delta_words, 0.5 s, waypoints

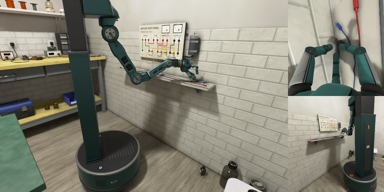R 405 273 1150, 76 62 19, -65 74 19, 21, tips 0 -19 152, 16 9 152, -17 10 152. Base. Camera 1133, 0 37 93, 100 -1 0

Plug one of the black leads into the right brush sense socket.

R right 1 down 21 away 3 tipnear 15 ccw 4 open 1t500500500i501500501m501500500
